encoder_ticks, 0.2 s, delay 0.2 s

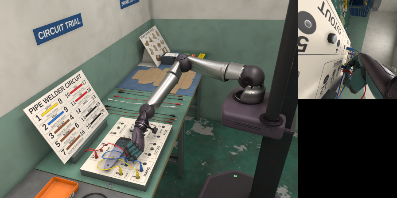R joints 7 89 67 88 -11 15 -152, 466 480 847, 48 69 -54, -82 58 1, 0, tips 17 35 106, 19 55 108, 6 45 64, -10 42 57, -21 42 52. Torso joints 684. Base. Camera -59 1083 1591, 46 -73 -50, -86 -50 -7
2123,3058,2813,3044,1920,2223,320,0,17,35,106,19,55,108,6,45,64,-10,42,57,-21,42,52,684,0,0,2048

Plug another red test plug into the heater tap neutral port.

2132,3062,2811,3055,1917,2219,317,0,18,43,102,20,48,103,6,45,63,-10,43,56,-21,42,51,684,0,0,2048
